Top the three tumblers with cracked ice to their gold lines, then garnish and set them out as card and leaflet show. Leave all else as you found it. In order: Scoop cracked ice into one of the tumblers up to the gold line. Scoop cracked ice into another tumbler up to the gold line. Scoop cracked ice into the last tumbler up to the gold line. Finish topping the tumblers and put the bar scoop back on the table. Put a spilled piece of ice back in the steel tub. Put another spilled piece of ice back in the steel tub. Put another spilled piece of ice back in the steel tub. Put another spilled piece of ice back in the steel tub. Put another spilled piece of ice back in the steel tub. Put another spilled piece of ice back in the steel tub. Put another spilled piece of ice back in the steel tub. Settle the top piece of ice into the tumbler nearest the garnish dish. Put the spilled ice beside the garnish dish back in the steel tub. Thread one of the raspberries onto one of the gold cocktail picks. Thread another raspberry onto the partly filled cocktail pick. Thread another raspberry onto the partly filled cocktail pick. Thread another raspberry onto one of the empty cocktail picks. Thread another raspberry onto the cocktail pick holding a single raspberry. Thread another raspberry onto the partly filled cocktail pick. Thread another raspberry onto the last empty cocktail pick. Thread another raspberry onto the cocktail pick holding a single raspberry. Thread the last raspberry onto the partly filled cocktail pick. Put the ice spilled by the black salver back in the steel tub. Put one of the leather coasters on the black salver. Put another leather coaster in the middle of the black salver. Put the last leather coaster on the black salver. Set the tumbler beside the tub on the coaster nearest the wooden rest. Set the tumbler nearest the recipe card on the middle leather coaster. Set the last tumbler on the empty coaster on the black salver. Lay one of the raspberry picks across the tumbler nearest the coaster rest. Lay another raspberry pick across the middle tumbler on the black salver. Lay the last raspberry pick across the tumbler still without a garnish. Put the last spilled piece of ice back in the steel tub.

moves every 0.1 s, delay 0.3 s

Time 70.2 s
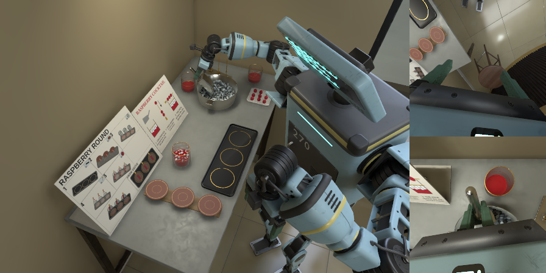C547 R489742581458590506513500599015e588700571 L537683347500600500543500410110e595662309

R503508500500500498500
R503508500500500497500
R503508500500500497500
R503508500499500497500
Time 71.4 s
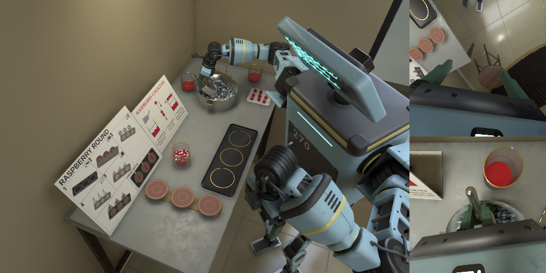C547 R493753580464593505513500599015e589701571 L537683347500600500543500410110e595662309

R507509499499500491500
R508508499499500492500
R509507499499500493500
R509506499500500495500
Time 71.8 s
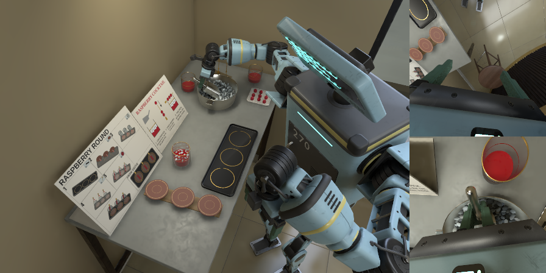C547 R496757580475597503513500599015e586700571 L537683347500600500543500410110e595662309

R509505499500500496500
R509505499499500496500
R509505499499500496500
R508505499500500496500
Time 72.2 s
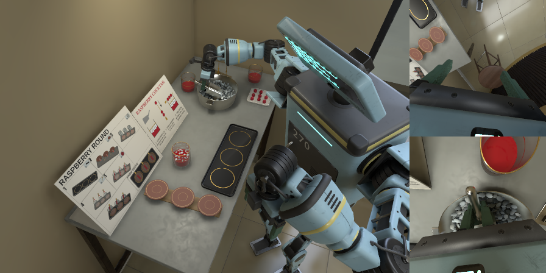C547 R499760579485599502513500599015e583698572 L537683347500600500543500410110e595662309

R507504499500500497500
R506503499499500498500
R505503499499500498500
R503501500500500497500
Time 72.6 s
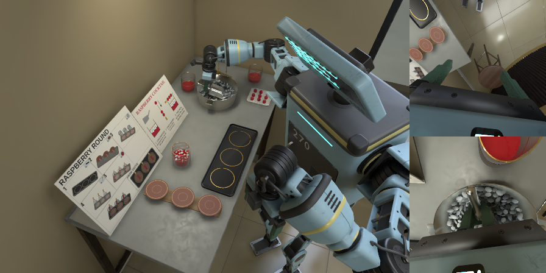C547 R503762579492600501514500599015e583697572 L537683347500600500543500410110e595662309

R501499500500500496500e493500500
R498496500499500495500e488499500
R496492501499499492500e482495500
R495489500499499490500
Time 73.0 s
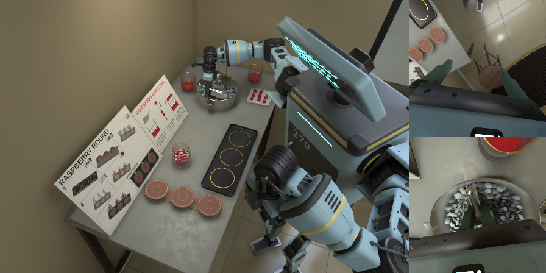C547 R505763578496600501513500599015e583696572 L537683347500600500543500410110e595662309

R495489500499500489500
R495491501499500487500
R494491501498500485500
R494490501498500483500
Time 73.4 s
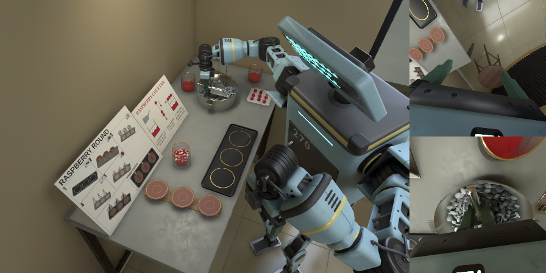C547 R504761579505600499513500599015e576694572 L537683347500600500543500410110e595662309

R493489501498500482500
R491486502498500481500
R489483500498500482500
R489485491498504486500
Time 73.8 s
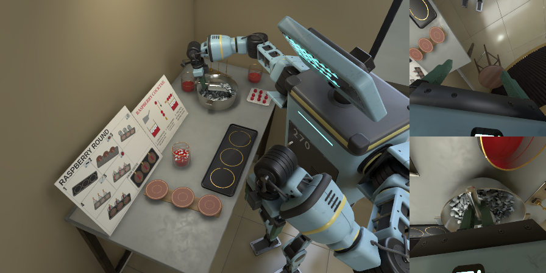C547 R501756579529596496513500599015e560689570 L537683347500600500543500410110e595662309

R491489481499509491500
R496494472499514495500
R499497465499517498500
R500498461500518499500
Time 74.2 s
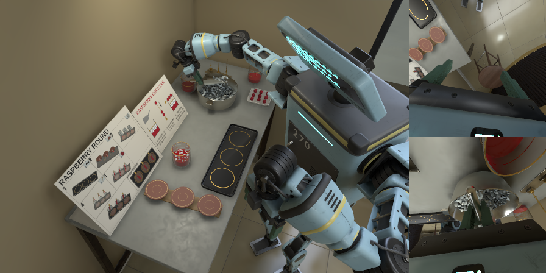C547 R498751579551586492515500599015e539683560 L537683347500600500543500410110e595662309

R500497460500519500500
R500498460499519500500
R500498461499519499500
R500498462500519499500
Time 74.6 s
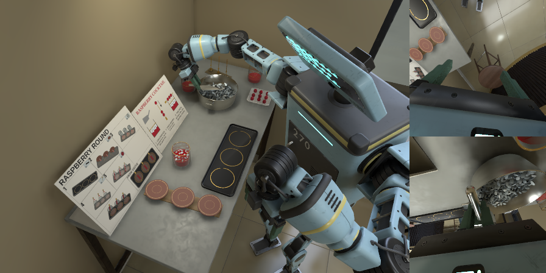C547 R496748563552582478539499592015e540683561 L537683347500600500543500410110e595662309

R501499462500519500500
R501499463499519500500
R502499464499519500500
R502499466500519500500e518506508
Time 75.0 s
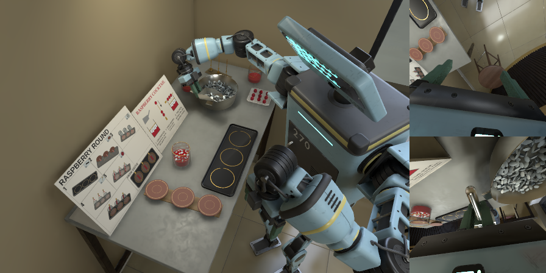C547 R496748546544583465564499577015e546684564 L537683347500600500543500410110e595662309

R503500467500519500500e518508507
R504500468499519500500
R505499470499519500500
R506501472499519500500
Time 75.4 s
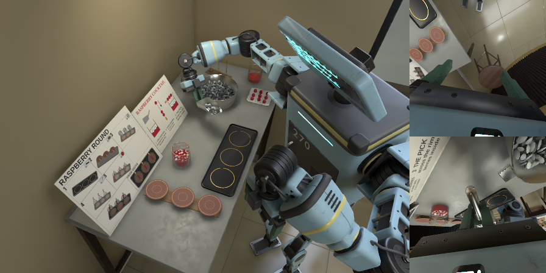C547 R496748530532583454583499555015e553686567 L537683347500600500543500410110e595662309

R506501474499518500500
R505501480500514500500
R504500487500510500500
R502500494
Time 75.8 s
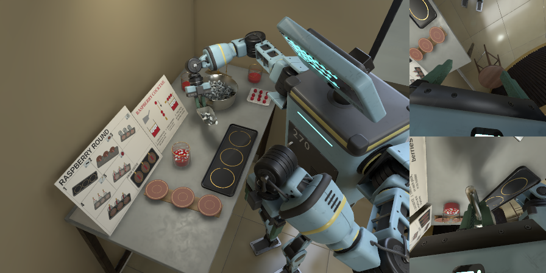C547 R499748516517583446596499529015e560688570 L537683347500600500543500410110e595662309

R501500498499502501500
Re502504500
hold
hold
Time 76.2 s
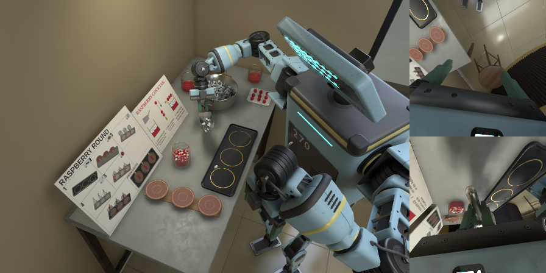C547 R500748510508583445599499514015e565688571 L537683347500600500543500410110e595662309

R500500500
hold
hold
R493500499501500500500
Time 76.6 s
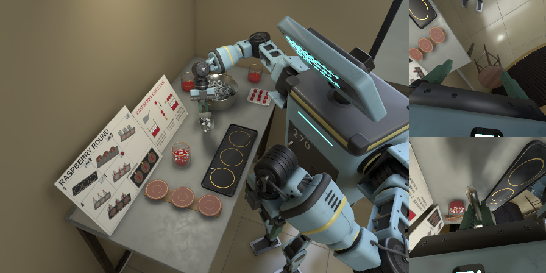C547 R500748510507583444599500513015e565689571 L537683347500600500543500410110e595662309

R484500497502500500500
R473500495504500501500
R465501494505500501500
R462501493505500501500
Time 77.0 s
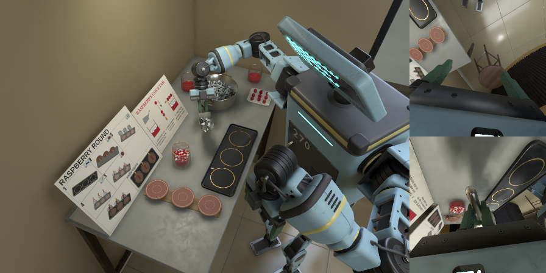C547 R499748510507583445599500513015e564688571 L537683347500600500543500410110e595662309

R461501493506500501500
R462500493506500501500
R465500493506500501500
R474498495509501502500
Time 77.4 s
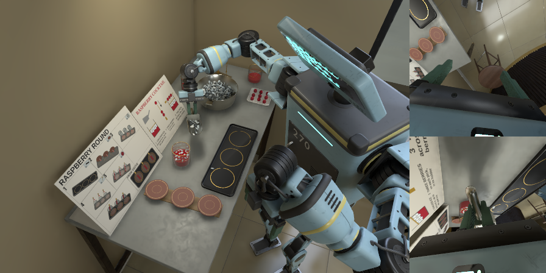C547 R485749507507586450599500513015e549684566 L537683347500600500543500410110e595662309

R485496496512501502500
R494495497513500502500
R500494498514499502500
R501493498514500502500
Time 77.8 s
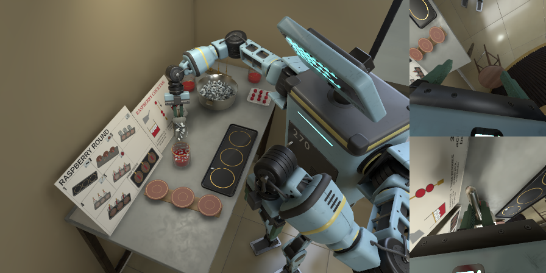C547 R471749505506591458599499513015e535681558 L537683347500600500543500410110e595662309

R500492497514500502500
R500492497513500501500e491491492
R501492496512500501500e490490491
R501493496511500501500
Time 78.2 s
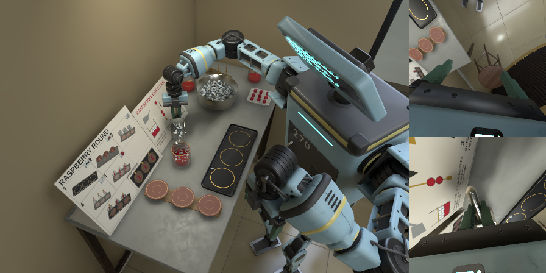C547 R469747503502598480599500513015e531679555 L537683347500600500543500410110e595662309

R501495496510500501500
R500493496508500501500
R501494497507500501500
R501496497507500501500
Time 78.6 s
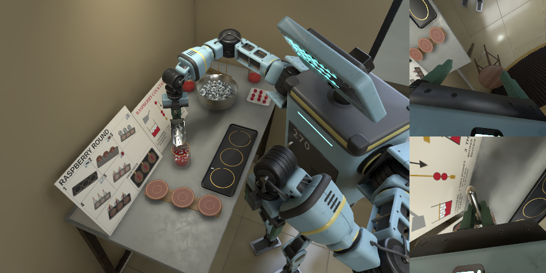C547 R469744502500600497599500513015e527676551 L537684347500600500543500410110e595663309

R501496497506500501500
R501496497505500500500
R500496497505500500500
R500496497506500501500
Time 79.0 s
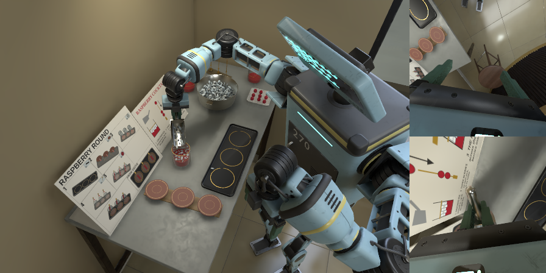C547 R469741500498599511599500513015e524674547 L537683347500600500543500410110e595662309

R500496497506500501500
R501496497505500500500
R501497497505500500500
R500497497506500501500
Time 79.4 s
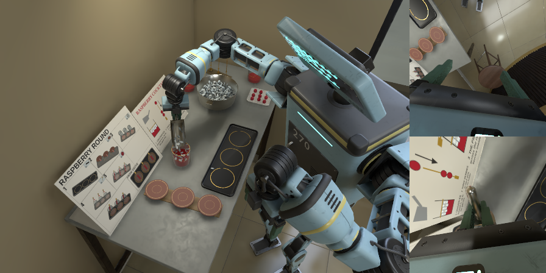C547 R469739498497598519599500513015e521672544 L537683347500600500543500410110e595662309

R500496496506500501500
R501495496506500501500
R501495496506500501500
R500496495507500501500
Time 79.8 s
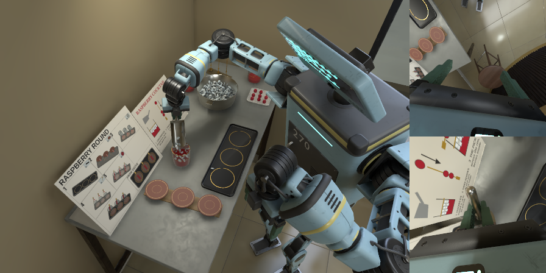C547 R470738497497597526599500513015e519671541 L537683347500600500543500410110e595662309

R500496495507500501500
R501495495507500501500
R501495495506500501500
R500496496505500500500
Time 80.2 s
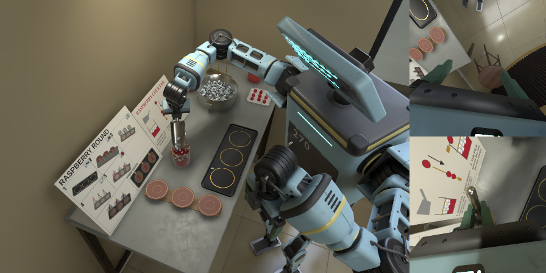C547 R470736495495593536599500513015e516669537 L537683347500600500543500410110e595662309

R500497497504500500500
R500498498
R501498499501500500500
R501498500500500500500
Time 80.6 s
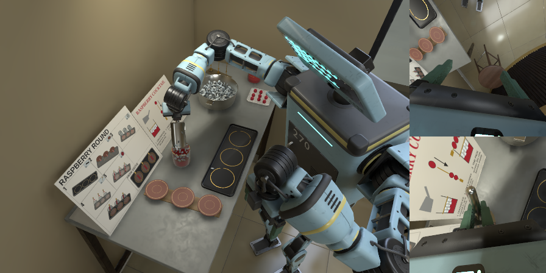C547 R470734493494589545599500513015e513667532 L537683347500600500543500410110e595662309

R500498501497500500500
R499499505491500499500
R499500509486500498500
R499502512483500498500
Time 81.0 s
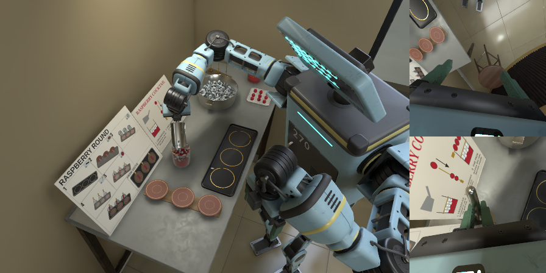C547 R470733492494588547599500513015e513667531 L537683347500600500543500410110e595662309

R498503512482500498500
R498506511481500498500
R499509510481500498500
R499511509481500498500
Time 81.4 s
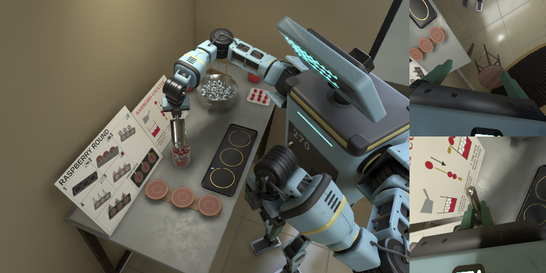C547 R470733496496595529599500513015e518670540 L537683347500600500543500410110e595662309

R500511510482500498500
R505509516485501498500
R512506524488503499500
R521503533493506499500
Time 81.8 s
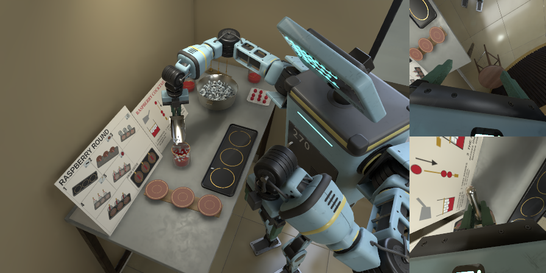C547 R469737501500600501599500513015e527675551 L537683347500600500543500410110e595662309

R528501540497507499500
R531500543499507500500
R532500543500508500500e546521520
R532500543499508499500e547523516
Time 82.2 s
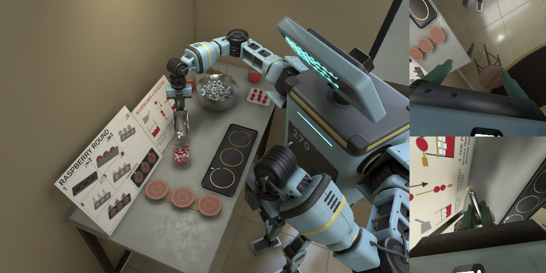C547 R474740511501599484600500508015e539681560 L537683347500600500543500410110e595662309

R531500543499508499500e545522511
R530499543499508500500e544516508
R531502543500508499500e543514505
R531500543500508499500e540513502
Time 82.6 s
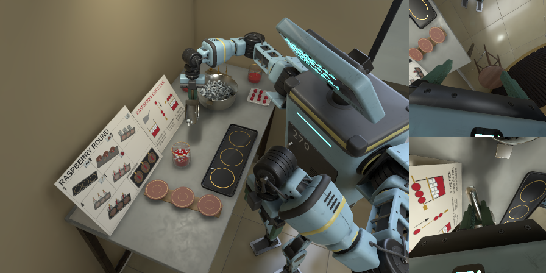C547 R488740531499598482600500496015e560690569 L537684347500600500543500410110e594663308

R531500543499508500500e539511500
R530499544499508501500e536510498
R531500544500508500500e532503498
R531501544499508499500e530492499
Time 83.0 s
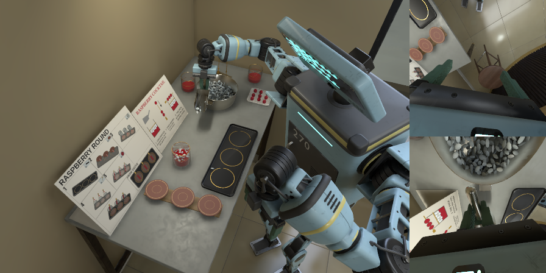C547 R500740548497598482599500485015e579696572 L537684347500600500543500410110e594663309

R529499543499508500500
R528498541501508500500
R524496537504506499500
R515491529509504496500
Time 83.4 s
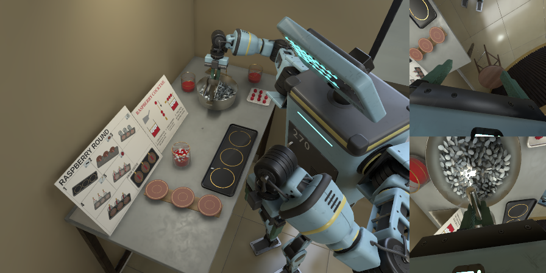C547 R516739570495598481596500471015e594697571 L537683347500600500543500410110e595662309

R507486521513502494500e499474504
R501482516516501493500
R500481514517500493500
R500480514517500493500
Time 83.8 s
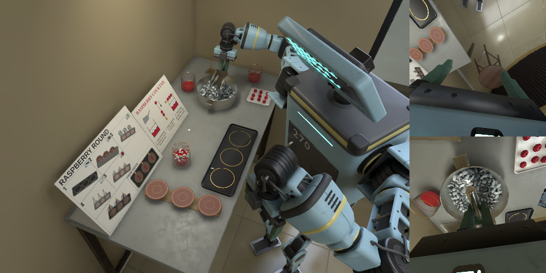C547 R526737587495599489592500462015e601693571 L537683347500600500543500410110e595662309

R500481514517500493500e491472501
R500485511513500494500e493474500
R500490506508500496500
R499494503504500499500
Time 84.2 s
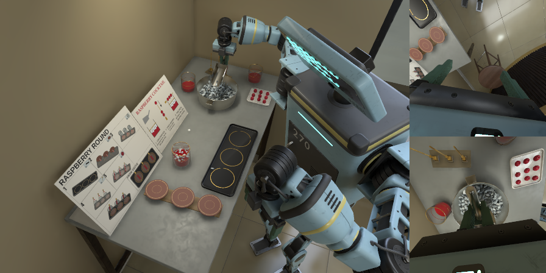C547 R526729593506599514592500461015e599682572 L537683347500600500543500410110e595662309

hold
hold
R500500500
hold
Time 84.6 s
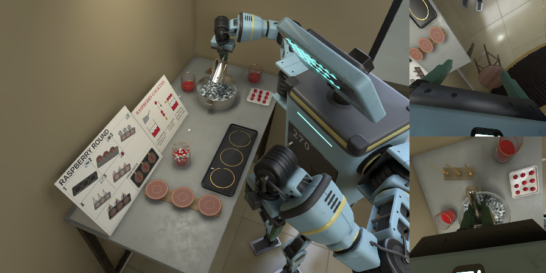C547 R526724597512595528592500462015e596675572 L537683347500600500543500410110e595662309

hold
R502507505501500499500
R504516511503500499500
R506525517505500498500
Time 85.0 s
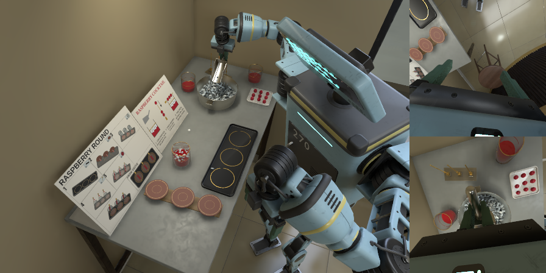C547 R526724597511595528592500462015e596675572 L537683347500600500543500410110e594662309

R508529520506500498500
R505526515506500498500e499505501
R503520508505500498500
R500514501505500498500
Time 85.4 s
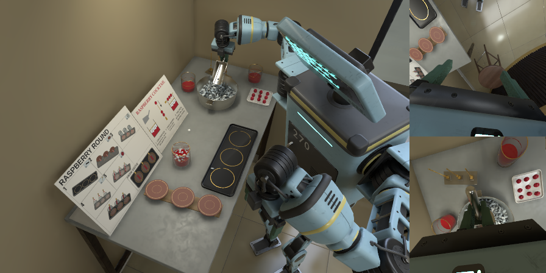C547 R528730601514594532592500462015e596675572 L537683347500600500543500410110e594662309

R499511497504500498500
R498509495503500499500
R498509495503500499500
R498509496503500499500
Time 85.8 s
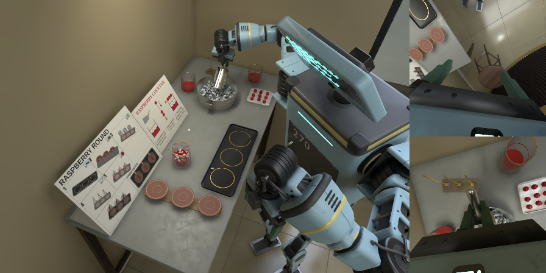C547 R529740606516590540592500462015e595676573 L537683347500600500543500410110e595662309

R499509496502500499500
R499508497500500500500
R499508497498500501500
R499507497497500501500
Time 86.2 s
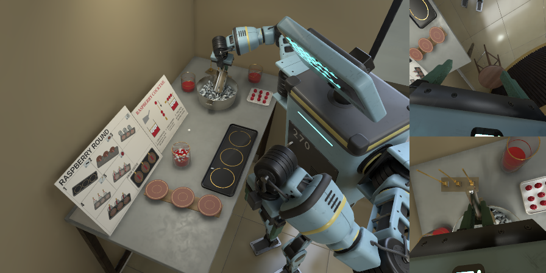C547 R528744604518588544592500462015e592676573 L537683347500600500543500410110e595662309

R499507498497500501500e500506500
R499508498498500501500
R499508497498500501500
R498507497497500501500
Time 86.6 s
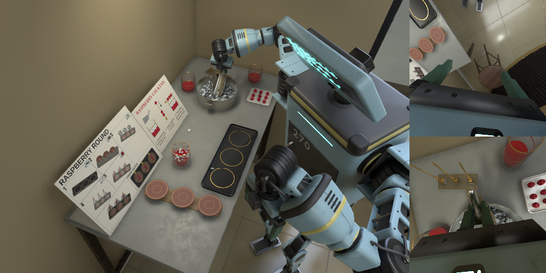C547 R528748602517589542592500462015e592677573 L537683347500600500543500410110e595662309

R499508498497500501500
R499507498497500502500
R499506497497500502500
R498507495495500502500
